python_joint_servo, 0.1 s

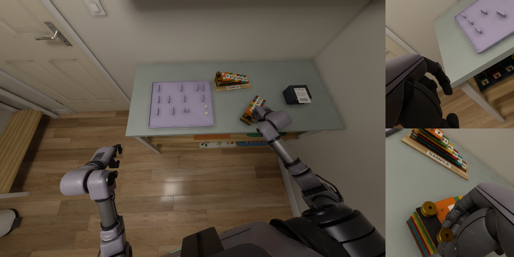R joints -13 40 112 16 -64 42, 427 -471 79, -1 1 -100, 92 -39 -1, 17, tips 14 31 124, 22 63 126, 5 62 124, -12 41 58, -27 39 53. L joints -7 17 133 17 -87 4, 409 298 146, 0 0 -100, -99 15 0, 15, tips 15 -25 109, 23 -67 109, 5 -43 74, -11 -40 66, -27 -38 59. Torso joints 557. Base. Head -17 69. Camera 213 -17 784, 34 -11 -93, -29 -96 0
right.servo_j([-0.233, 0.696, 1.948, 0.274, -1.125, 0.724])
right.gripper.move(0.017)
right.move_thumb(0.014, 0.031, 0.124)
right.move_index(0.022, 0.063, 0.126)
right.move_middle(0.005, 0.062, 0.124)
right.move_ring(-0.012, 0.041, 0.058)
right.move_little(-0.027, 0.039, 0.053)
left.servo_j([-0.123, 0.296, 2.325, 0.302, -1.525, 0.075])
left.gripper.move(0.015)
left.move_thumb(0.015, -0.025, 0.109)
left.move_index(0.023, -0.067, 0.109)
left.move_middle(0.005, -0.043, 0.074)
left.move_ring(-0.011, -0.040, 0.066)
left.move_little(-0.027, -0.038, 0.059)
torso.move(0.557)
base.move(0.000, 0.000, 0.000)
head.move(-0.299, 1.201)

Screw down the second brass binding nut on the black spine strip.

right.servo_j([-0.075, 0.444, 1.875, -0.109, -1.446, 1.047])
right.gripper.move(0.002)
right.move_thumb(0.017, 0.043, 0.121)
right.move_index(0.021, 0.055, 0.123)
right.move_middle(0.005, 0.059, 0.123)
right.move_ring(-0.011, 0.041, 0.057)
right.move_little(-0.027, 0.039, 0.052)
left.servo_j([-0.122, 0.293, 2.324, 0.301, -1.525, 0.073])
left.move_little(-0.027, -0.037, 0.059)
head.move(-0.296, 1.201)
